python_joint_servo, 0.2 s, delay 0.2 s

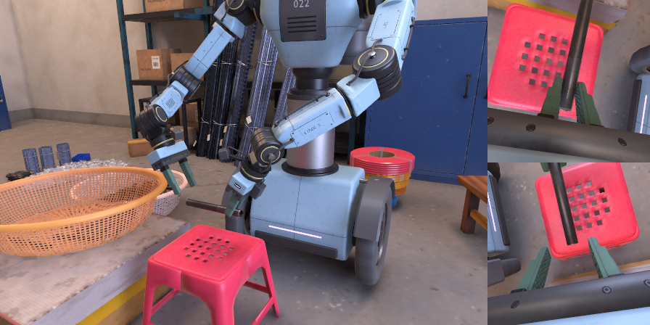R joints 20 37 -37 81 70 -69 -72, 410 -226 404, 1 49 -87, 100 -4 -1, 55. L joints 53 7 -100 58 87 -37 -45, 417 -66 369, -1 -50 -87, -100 1 1, 20. Torso joints 7. Camera 1156 393 759, -83 -47 -29, -49 87 -3
right.servo_j([0.346, 0.650, -0.641, 1.421, 1.227, -1.209, -1.264])
right.gripper.move(0.055)
left.servo_j([0.928, 0.116, -1.742, 1.011, 1.519, -0.640, -0.786])
left.gripper.move(0.020)
torso.move(0.007)

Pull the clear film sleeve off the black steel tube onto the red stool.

right.servo_j([0.357, 0.635, -0.647, 1.394, 1.233, -1.212, -1.291])
left.servo_j([0.928, 0.113, -1.737, 1.005, 1.530, -0.652, -0.816])
left.gripper.move(0.000)
